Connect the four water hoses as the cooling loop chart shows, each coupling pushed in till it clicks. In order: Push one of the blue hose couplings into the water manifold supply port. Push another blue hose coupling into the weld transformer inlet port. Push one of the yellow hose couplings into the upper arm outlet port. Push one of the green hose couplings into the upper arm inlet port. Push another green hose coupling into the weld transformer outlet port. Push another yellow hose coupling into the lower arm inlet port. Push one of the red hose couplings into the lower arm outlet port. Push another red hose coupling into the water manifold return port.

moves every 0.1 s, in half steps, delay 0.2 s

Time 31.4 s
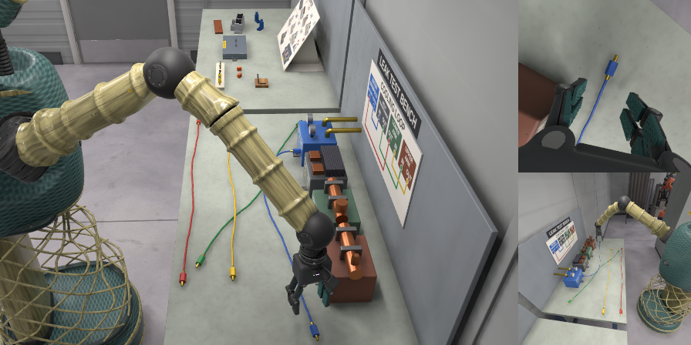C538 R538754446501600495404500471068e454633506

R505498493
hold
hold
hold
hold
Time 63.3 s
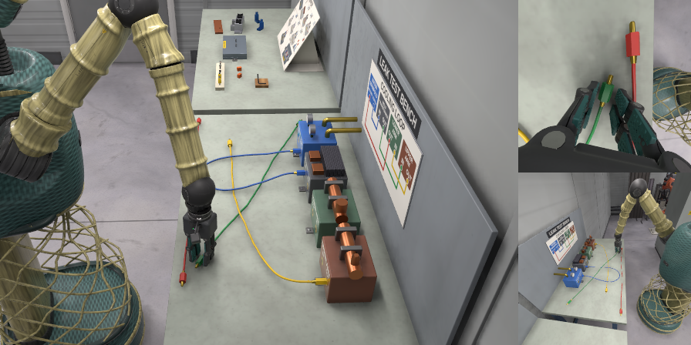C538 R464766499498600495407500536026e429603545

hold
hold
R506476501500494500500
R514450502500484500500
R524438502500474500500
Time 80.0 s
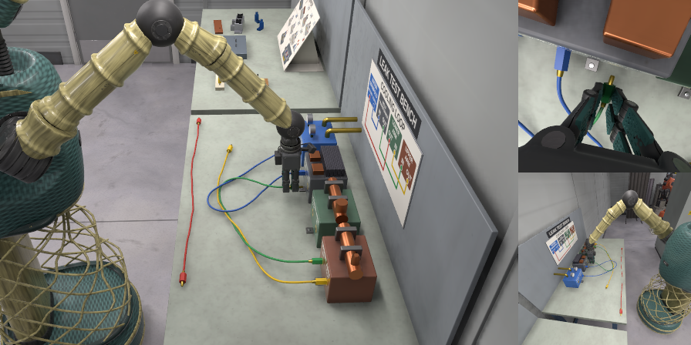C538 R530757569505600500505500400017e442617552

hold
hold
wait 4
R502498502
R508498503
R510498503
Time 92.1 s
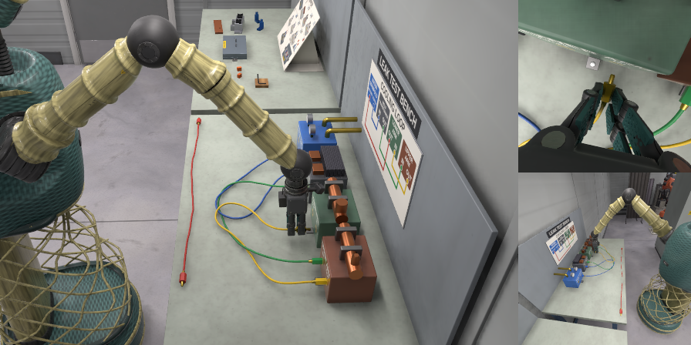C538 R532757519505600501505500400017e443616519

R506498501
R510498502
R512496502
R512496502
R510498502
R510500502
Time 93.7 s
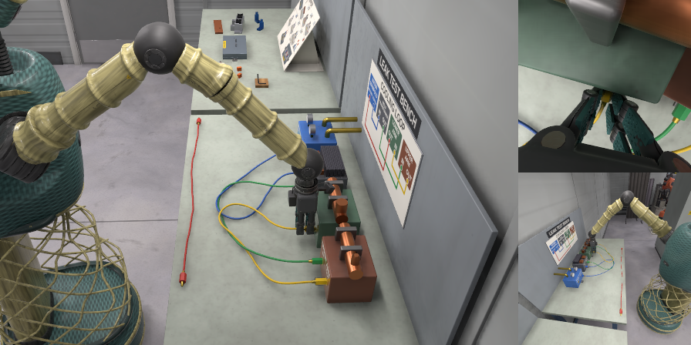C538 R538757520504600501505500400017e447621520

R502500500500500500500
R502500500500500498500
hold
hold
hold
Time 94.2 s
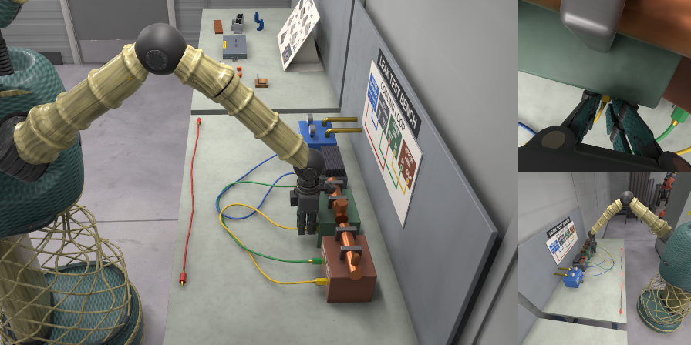C538 R539757520504600501505501400017e447620520

hold
R498498502498500498500
R496498501
hold
hold
R496498501500500500516
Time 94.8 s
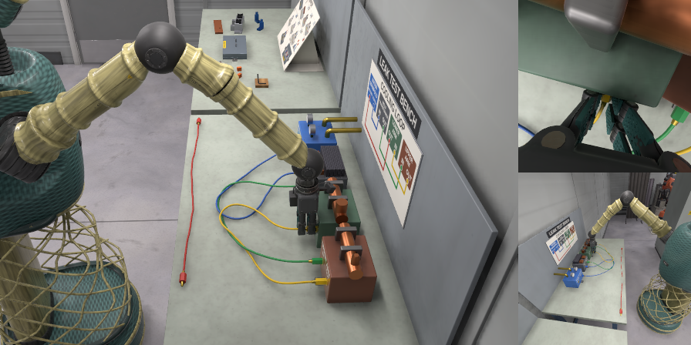C538 R539757520505600500505500400017e447620520

R498498502
R500496502
R500494500
R500492500
R496482499
R478460497500506500500
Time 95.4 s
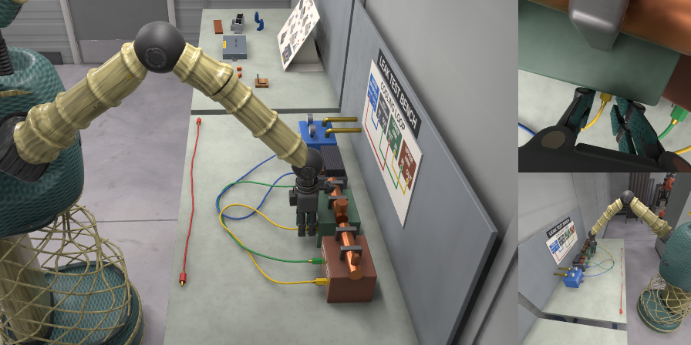C538 R539756520505600500505500400033e446619520

R457442491500512500506
R440452483500522500500
R431476477500532502506
R430496471500538502500
R432502471500538502504
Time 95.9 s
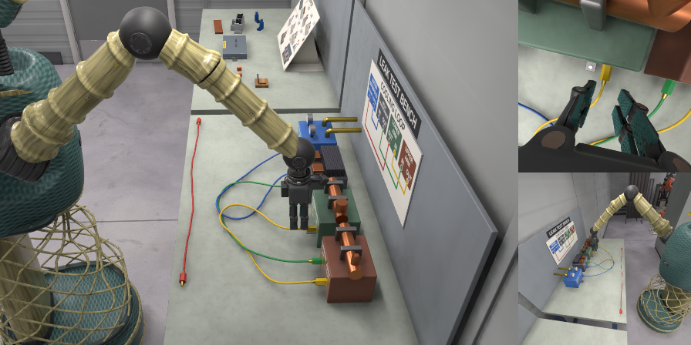C538 R529746516506600500493500400042e436608521

R432500471500538502500
R432498471500538500504
R432498471498538500500
R432500471498536502503
R431500473500536502500
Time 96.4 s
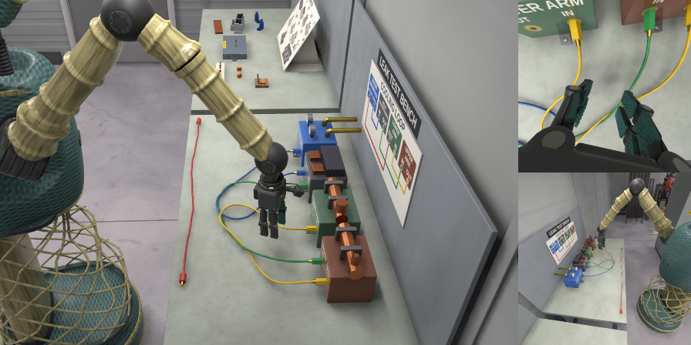C538 R511746508505600498458501409052e428600525

R430502471500538502504
R432500471500538502500
R432502471500538502503
R430504471500538500500
R430506471500536500503
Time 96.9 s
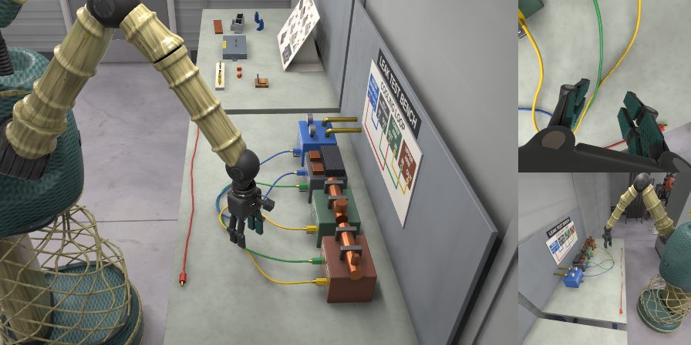C538 R492747500504600497429500430062e421595528

R428506469498536502500
R428508469498538502500
R428510471500538502500
R426514469500536500503
R424518468500536500500
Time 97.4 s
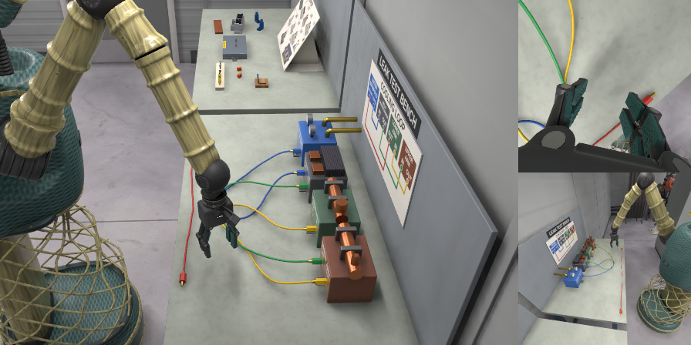C538 R473749491503600495409500459066e416591529

R424520468500536502500
R435518474498532502500
R450516480498524502500
R471510490500512502500
hold
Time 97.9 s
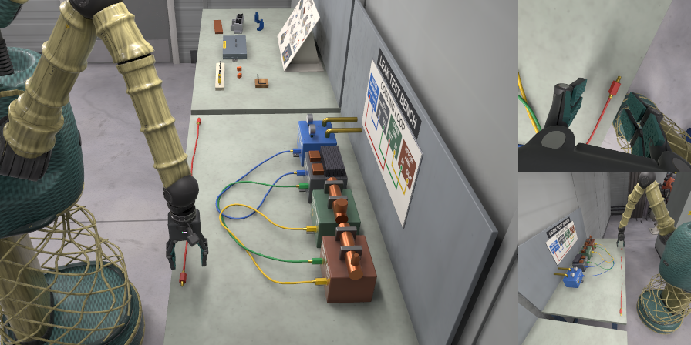C538 R454754482501600495400500490069e414590524

hold
hold
hold
hold
R499516504500502500461
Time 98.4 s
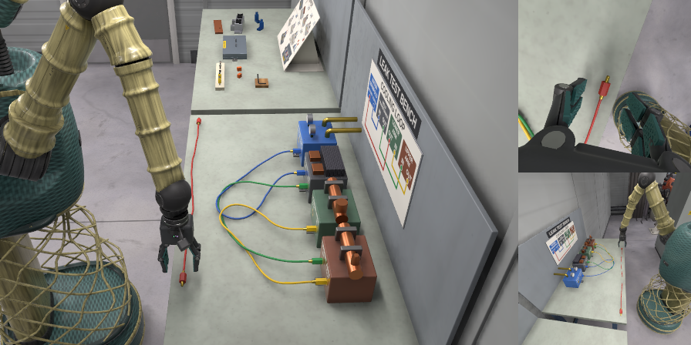C538 R452755481500600495400500493069e415591524

R500532510500504500500
R500540510
R501538508500502500500
R499532504
R498526502
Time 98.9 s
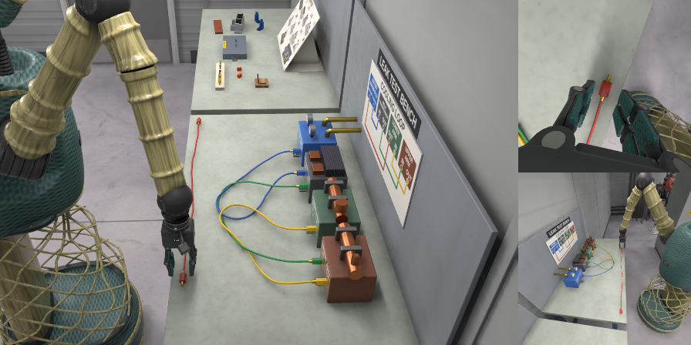C538 R452762483500600495400499495030e421595520

R500514502
R500504502
hold
R500498500500500498470
R500500500
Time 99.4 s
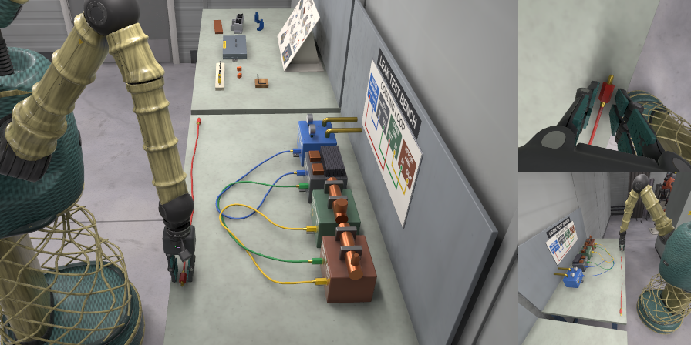C538 R452766483500600495400499496030e423597518

hold
hold
hold
hold
R506476501500494500500
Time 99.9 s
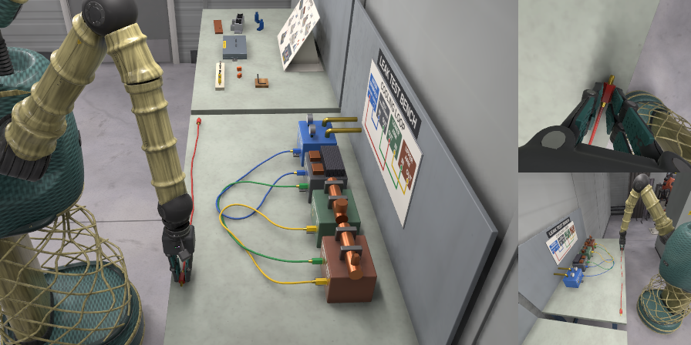C538 R452766483500600495400500496017e423597517

R514452502498486500500
R525432510500478500500
R534426517500472502500
R547442525500468502500
R557464537500466500500
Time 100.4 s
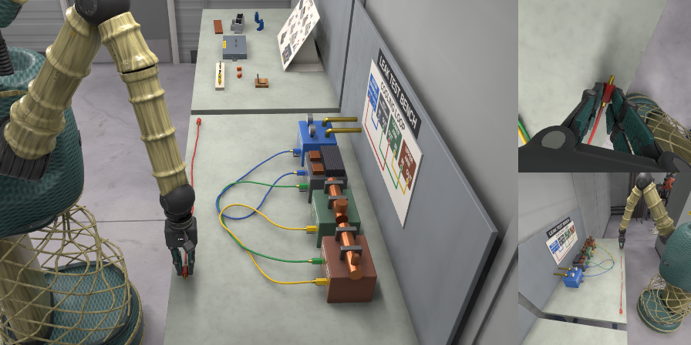C538 R456755485501600495401500483017e414590526

R562478544500464500500
R562484546500464500500
R563484548502466498500
R564484548502464498500
R564486546502464498500
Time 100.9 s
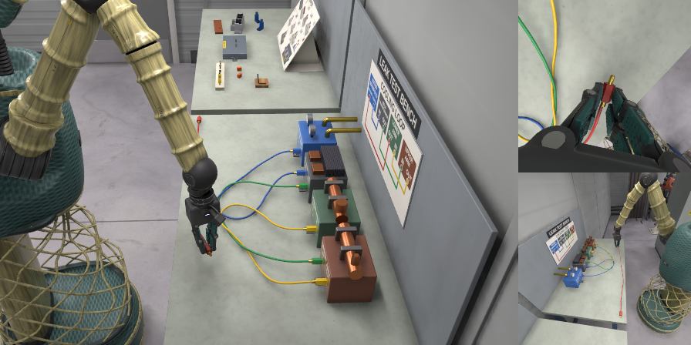C538 R471747496502600495412499453017e413590533

R564486546502464500500
R564484548500464500500
R562484548500464498500
R562484548500466498500
R562484546502466498500
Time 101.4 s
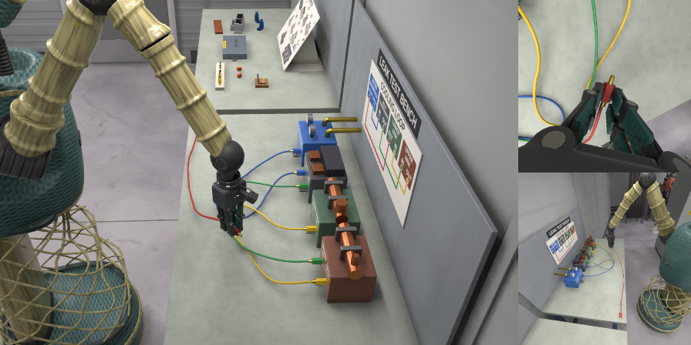C538 R488743509503600496433499426017e416592535

R564486546502464500500
R564488546500464500500
R566494546500464498500
R566502546500464498500
R566510542502464498500
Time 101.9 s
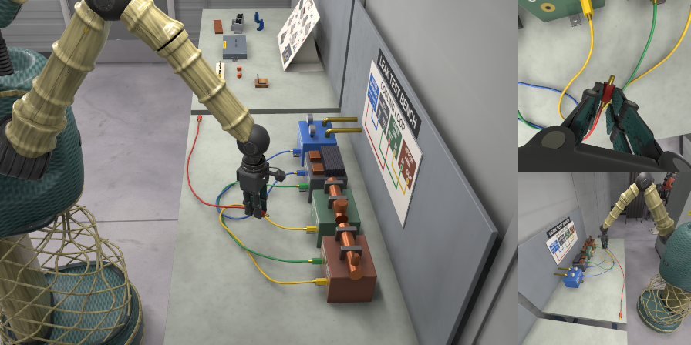C538 R505739522504600497461499408017e422596534

R567516540502466498500
R567526540500466500500
R563536540500468500500
R552550528500476498500
R536560514500484498500
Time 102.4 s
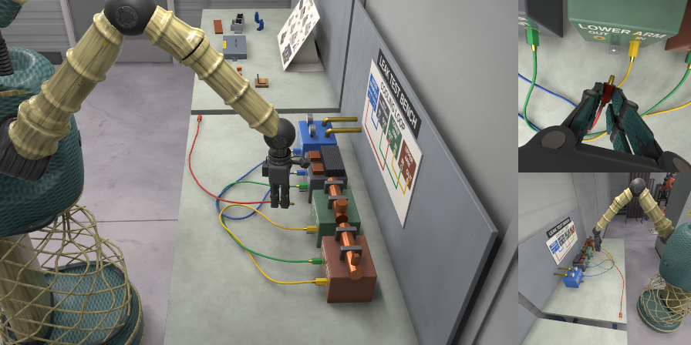C538 R523744534504600499494499400017e435606532

R521554507502490498500
R514540504
R504520503500498498500
R500506502
hold
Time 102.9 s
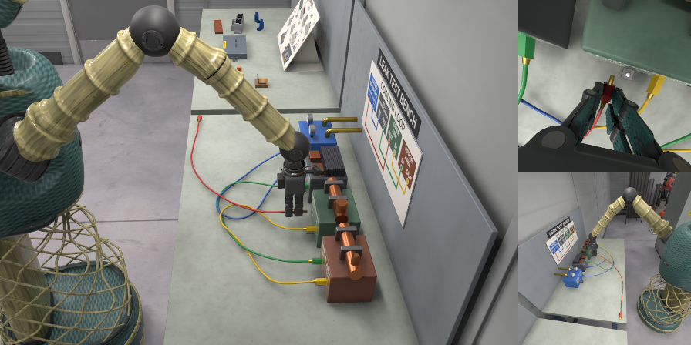C538 R531757537505600501505500400017e443616531

hold
hold
hold
hold
R502498500
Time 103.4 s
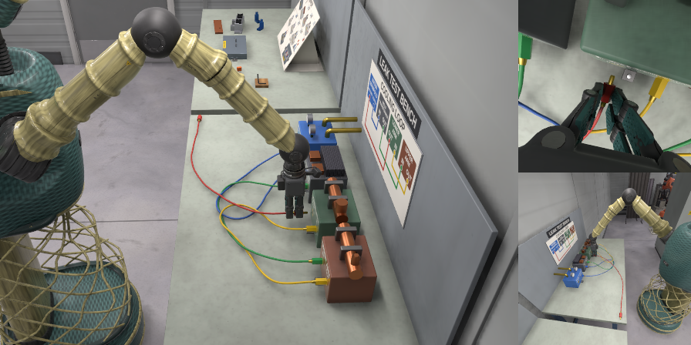C538 R531757537505600500505500400017e443616531

R506498501
R510500502
R512500500
R512498500
R510498502
R510498502
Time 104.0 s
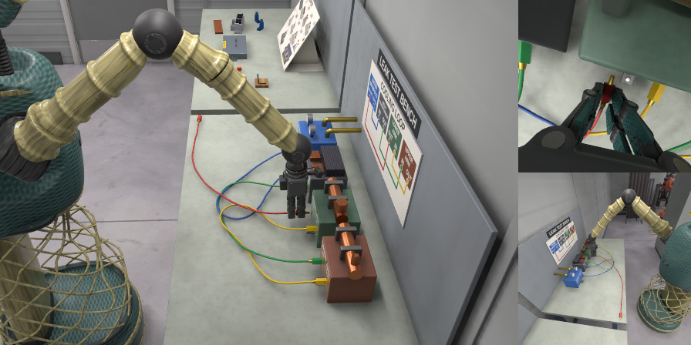C538 R534757537505600500505500400017e444617531

R510498502
R512498500
R512500500
R512500500
R514500500
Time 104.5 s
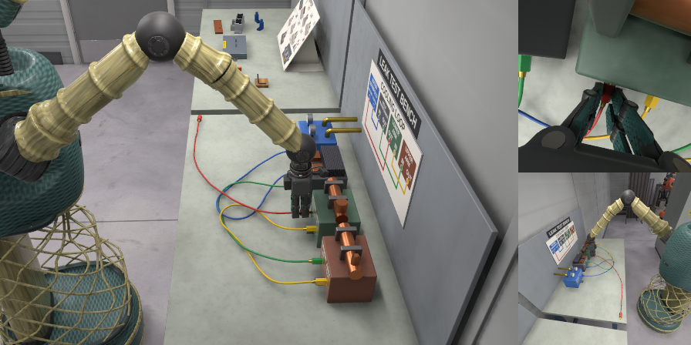C538 R536757537505600500506500400017e446619531

R514500500
R518500501
R520500499
R524502500
R520500499
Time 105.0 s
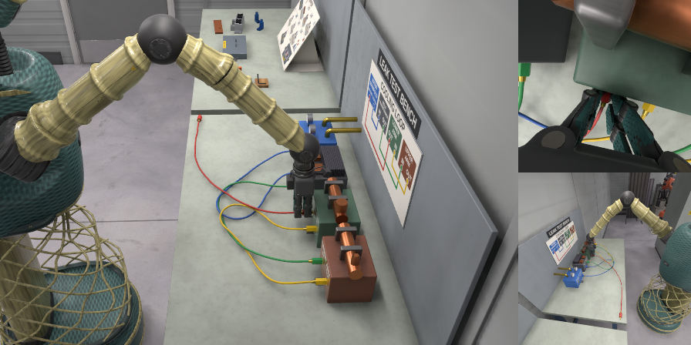C538 R538757538504600500505500400017e447620531

R502500500500500498500
hold
hold
hold
hold
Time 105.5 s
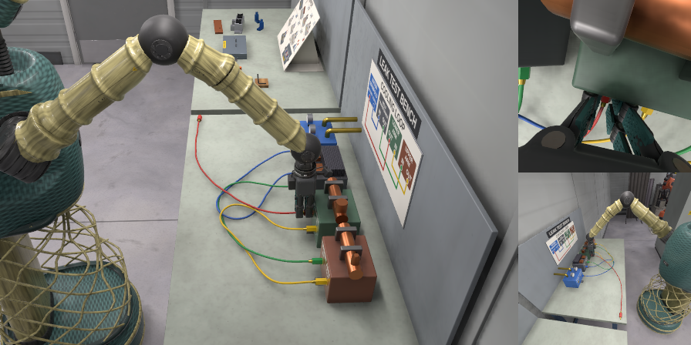C538 R539757538504600500506500400017e447620531

hold
R498500500
R496500501
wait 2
R496500501500500500516
R498500502
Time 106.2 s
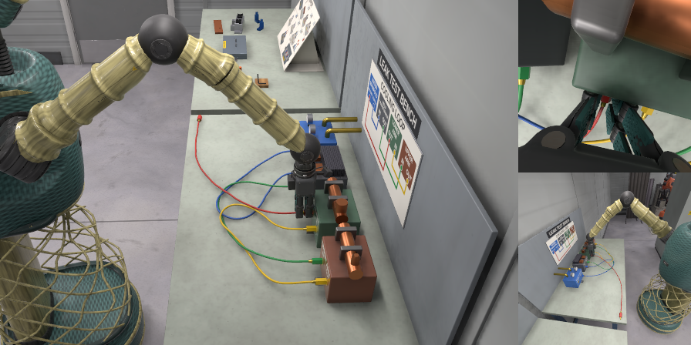C538 R539757538505600500506500400017e447620531

R498498500
R500496500
R500492500
R495482503
R482460511500498500500
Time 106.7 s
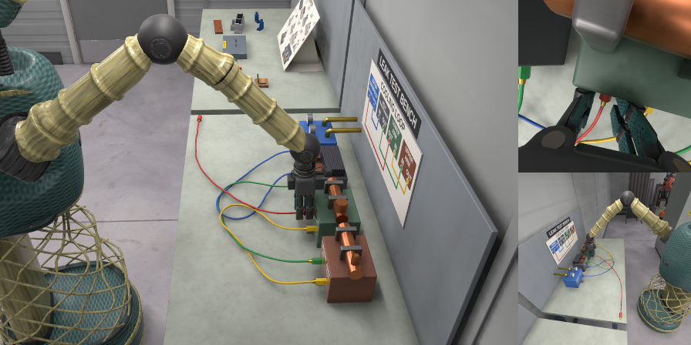C538 R539756538505600501505500400033e446619531

R466444523500494500504
R457452544500488500500
R452476563500482500505
R454496576500478500500
R454500578500476500503
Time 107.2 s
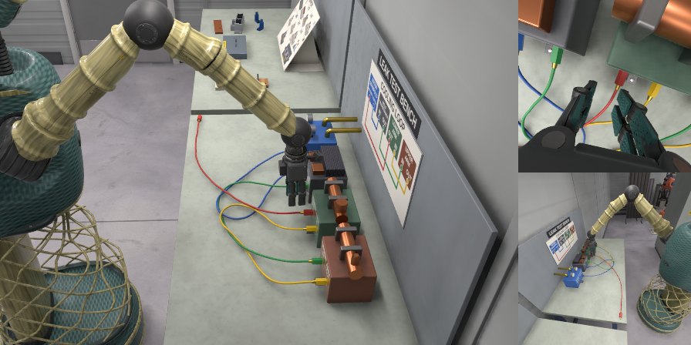C538 R530746546506600501514500401040e438610534

R452498578500476502500
R451498580500476502503
R451500582500476500500
R451500582500476500500
R451498582502476500500
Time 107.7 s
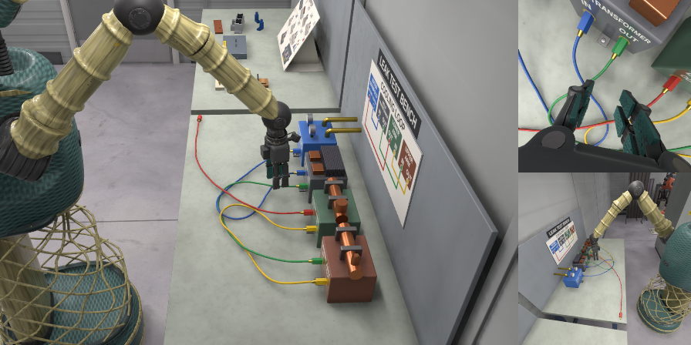C538 R516747567505600501536499407046e431605543

R451500582502476500506
R451500582500476500500
R451500584500476502500
R449498585502476502500
R449500585502476500506
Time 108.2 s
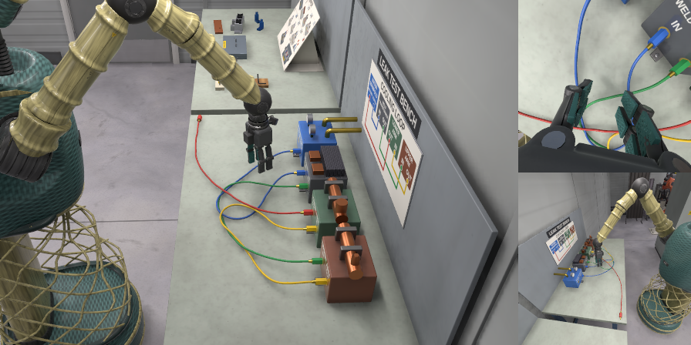C538 R502747589505600502556499417052e426602552

R449500585502474500500
R448498587500474500500
R448500587500474500503
R446500589502474500505
R446502589502474502500
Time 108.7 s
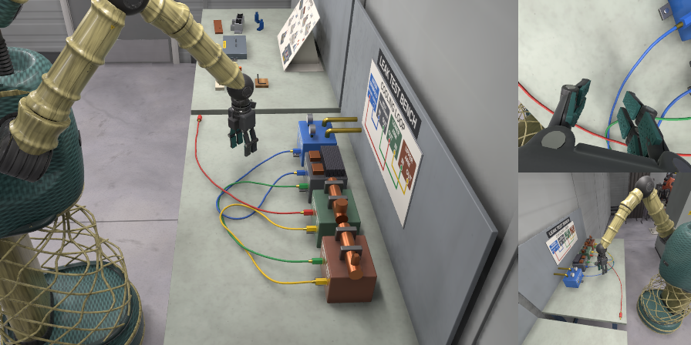C538 R488747612504600503574499433061e420601563

R446502589502474502503
R446504591502474500500
R446504591500474500500
R444506591500474500500
R446508591502476500503
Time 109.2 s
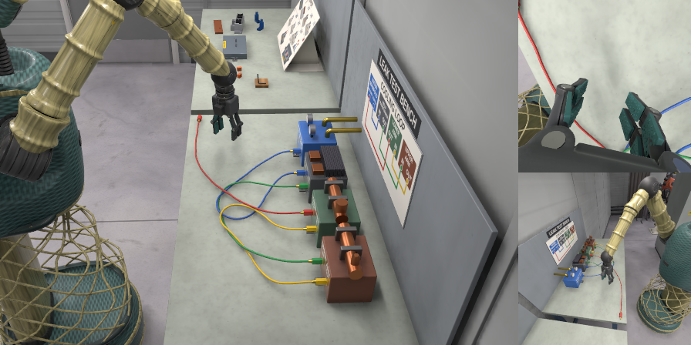C538 R472748637503600504589500454066e416602574

R446510591502476500500
R446510591502476500500
R446512591502476500500e502524539
R444516591502476500500e516530529
R446518589500476500500e527536524
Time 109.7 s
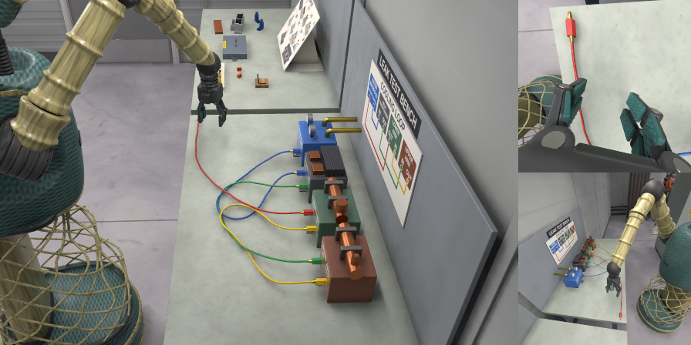C538 R457751661502600505597500475069e413607587

R449518585500478500500e531540523
R454514574502482500500e527538520
R465510557502486500500
R481506532502492500500
hold
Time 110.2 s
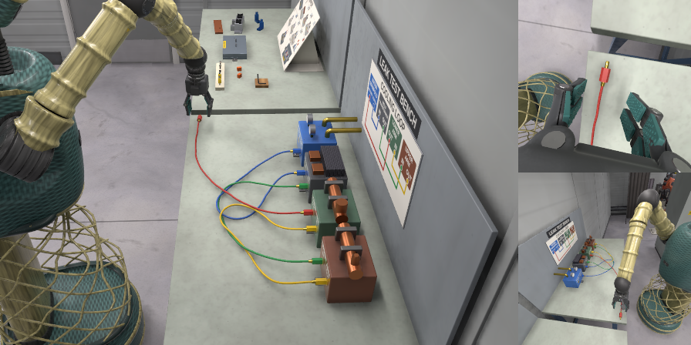C538 R444755682501600505600500494069e418616594

hold
hold
hold
hold
R502516502500498500461e521518497
R506534503500496500500e537534496
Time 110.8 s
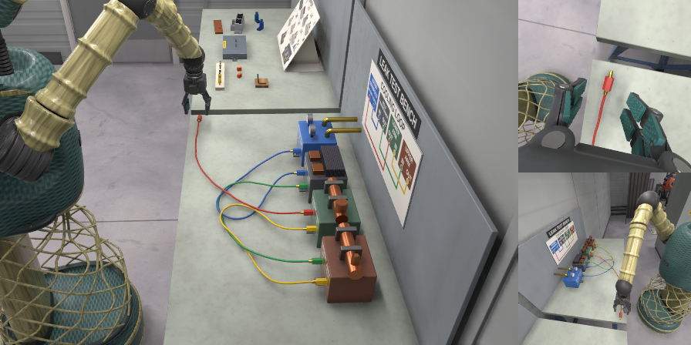C538 R443755683501600505600500495069e418617594

R508542503500496502500e532534503
R506538503500496500500e519526511
R500532502
R498528500
R500516500
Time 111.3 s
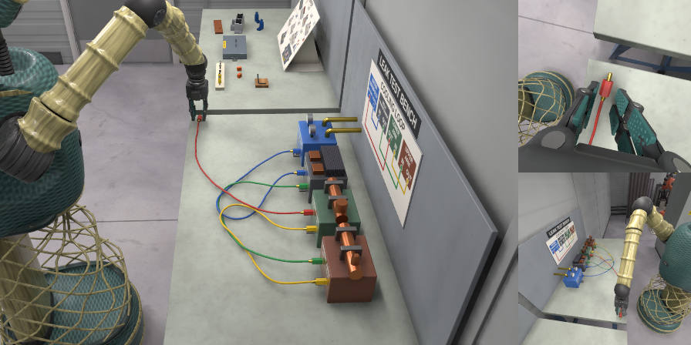C538 R444764684500600505600500498030e425625596

R500506500
hold
R500500500500500500470
hold
hold
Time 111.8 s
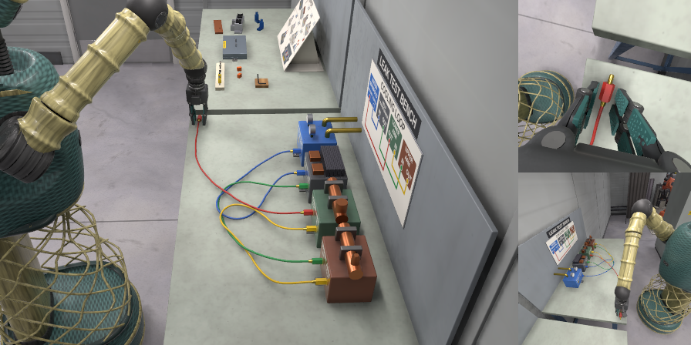C538 R444767684500600505600500498030e425626597

hold
hold
hold
R507472497500508500500
R518444491500516500500
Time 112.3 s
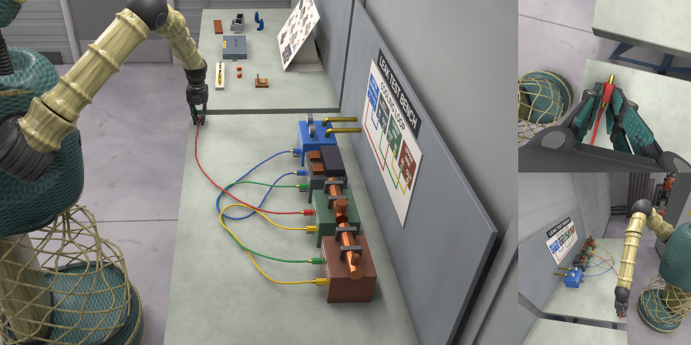C538 R444767684500600505600500498017e425626597

R541430480500524500500
R565434471500532500500
R587454463500536502500
R597474458500536502500
R602484457500536500500
